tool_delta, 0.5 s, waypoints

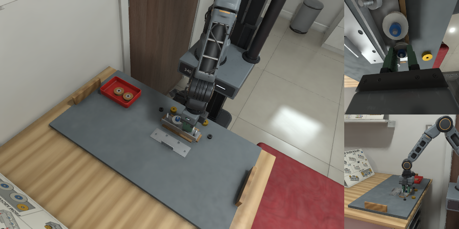R 147 675 489, 0 100 -1, 52 1 85, 25. Camera 726, 9 78 62, 99 -12 0

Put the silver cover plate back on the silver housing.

R502494477500500500495
